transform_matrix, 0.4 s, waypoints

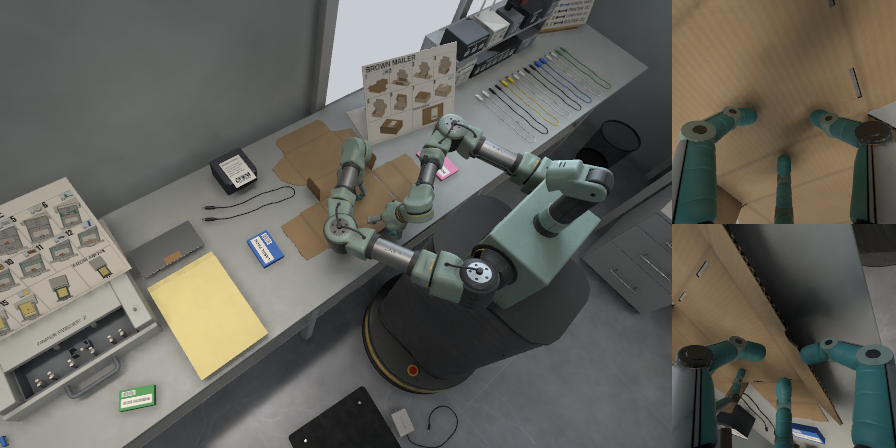R 370 125 57, 37 -4 -93, -39 90 -19, 42, tips 0 -30 133, 25 14 129, -25 14 132. L 547 116 16, 0 -1 -100, 9 100 -1, 69, tips 0 42 145, 38 -20 145, -37 -21 145. Base. Camera 102 771 1190, 28 -40 -87, -67 -73 12
right matrix: -0.844 -0.387 0.371 0.370 -0.429 0.903 -0.036 0.125 -0.321 -0.189 -0.928 0.057; gripper: 0.042; thumb: 0.000 -0.030 0.133; index: 0.025 0.014 0.129; middle: -0.025 0.014 0.132
left matrix: -0.996 0.090 0.002 0.547 0.090 0.996 -0.007 0.116 -0.003 -0.006 -1.000 0.016; gripper: 0.069; thumb: 0.000 0.042 0.145; index: 0.038 -0.020 0.145; middle: -0.037 -0.021 0.145
base: 0.000 0.000 0.000

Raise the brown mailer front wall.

right matrix: -0.876 -0.396 0.275 0.371 -0.420 0.907 -0.029 0.125 -0.237 -0.141 -0.961 0.056; gripper: 0.036; index: 0.019 0.011 0.130; middle: -0.025 0.015 0.132
left matrix: -0.996 0.094 -0.002 0.551 0.094 0.996 0.000 0.116 0.002 0.000 -1.000 -0.002; gripper: 0.090; thumb: 0.000 0.044 0.146; index: 0.061 -0.026 0.146; middle: -0.041 -0.023 0.146
